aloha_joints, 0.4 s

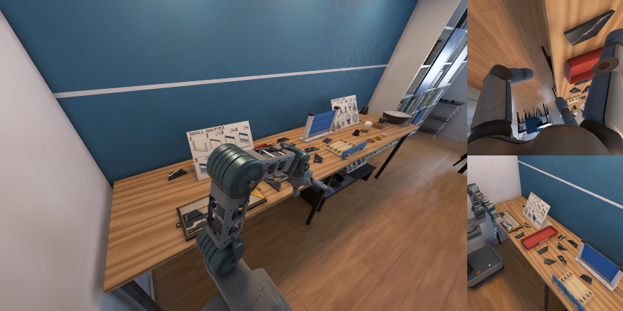R joints -5 91 3 113 -3 31 -19, 275 -449 900, 9 -53 -84, 40 -75 52, 68, tips 0 -44 158, 124 0 138, 0 43 158, -124 0 138. Torso joints 440. Base. Head -34 34. Camera 13 113 1431, 68 -47 -57, -57 -82 0
[-0.081, 1.581, 0.057, 1.964, -0.056, 0.550, -0.324, 0.42, 0.000, -0.044, 0.158, 0.124, 0.000, 0.138, 0.000, 0.043, 0.158, -0.124, 0.000, 0.138, 0.440, 0.000, 0.000, 0.000, -0.601, 0.601]

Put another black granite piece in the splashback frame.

[-0.082, 1.581, 0.055, 1.964, -0.056, 0.551, -0.323, 0.42, 0.000, -0.043, 0.158, 0.124, 0.000, 0.139, 0.000, 0.044, 0.158, -0.124, 0.000, 0.139, 0.440, 0.044, 0.002, 0.097, -0.601, 0.601]
